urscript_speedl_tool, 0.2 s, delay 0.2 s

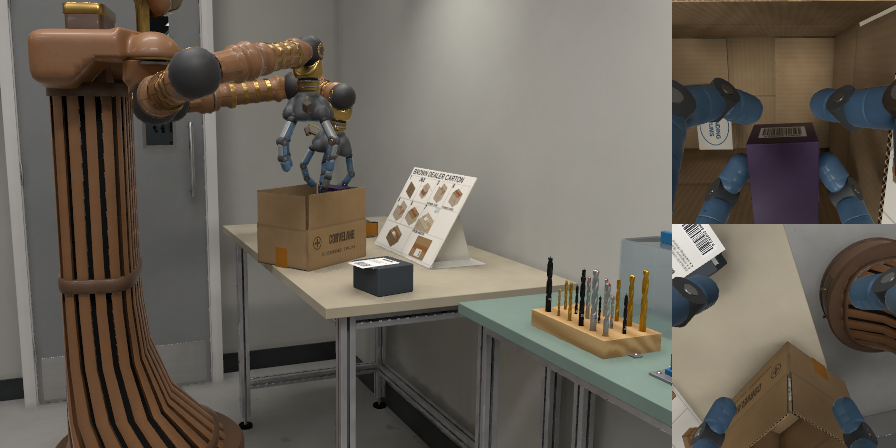R -71 139 1854, 0 100 0, -71 0 70, 132, tips 0 -76 179, 75 0 179, 0 76 179, -75 0 179. L -39 237 2241, -21 96 17, -8 -19 98, 66, tips 0 40 175, 35 0 174, 5 -45 177, -44 6 177. Base. Camera 467, 0 16 99, 100 0 0

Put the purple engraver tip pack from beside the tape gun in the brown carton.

speedl(in_tool([0.000, 0.000, 0.000, 0.00, 0.00, 0.00]), a=5) # right
rq_move(82) # right
set_thumb([0.000, 0.000, 0.000]) # right
set_index([0.000, 0.000, 0.000]) # right
set_middle([0.000, 0.000, 0.000]) # right
set_ring([0.000, 0.000, 0.000]) # right
speedl(in_tool([-0.043, -0.042, 0.227, 0.00, 0.00, 0.00]), a=5) # left
rq_move(189) # left
set_thumb([0.000, 0.000, 0.000]) # left
set_index([0.000, 0.000, 0.000]) # left
set_middle([0.000, 0.000, 0.000]) # left
set_ring([0.000, 0.000, 0.000]) # left
set_base([0.000, 0.000, 0.00])
